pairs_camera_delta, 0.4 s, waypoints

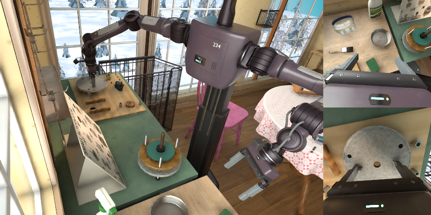R -462 -175 1497, -11 81 57, -40 -56 72, 109. L 237 232 722, -64 67 37, -13 -58 81, 110. Base. Camera 836, 11 -81 -57

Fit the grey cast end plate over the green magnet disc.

R: position x=+0 y=-6 z=-5 rotation rx=+0.0 ry=-0.4 rz=-0.2 grip=-10 | L: position x=-1 y=+0 z=+0 | base forward=+0 left=+0 turn_left=+0.0
